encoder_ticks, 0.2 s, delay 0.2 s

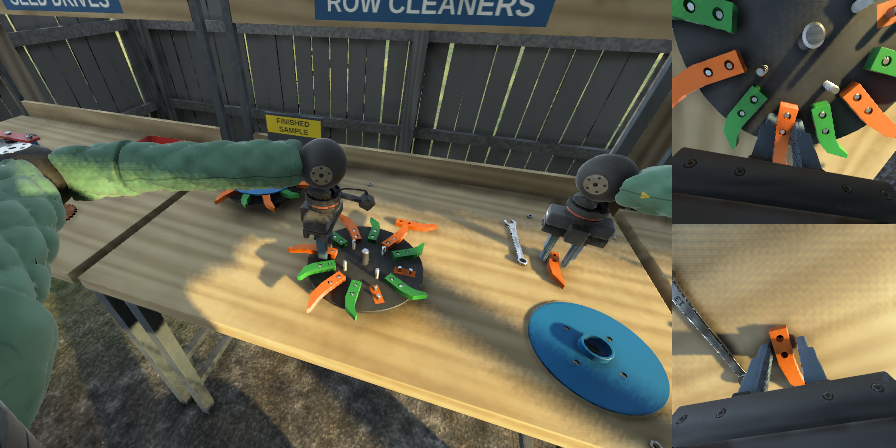R joints 98 53 -107 105 -89 78 -117, 767 -293 16, 0 0 -100, -20 -98 0, 32. L joints 82 56 -85 128 85 -92 -17, 599 203 50, 0 0 -100, -100 0 0, 19. Torso joints 594. Base. Camera 144 26 514, 74 25 -63, 31 -95 0
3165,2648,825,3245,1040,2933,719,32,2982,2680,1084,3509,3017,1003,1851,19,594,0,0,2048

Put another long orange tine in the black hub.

3164,2648,825,3245,1040,2932,719,0,2982,2680,1084,3508,3016,1003,1851,32,594,0,0,2048
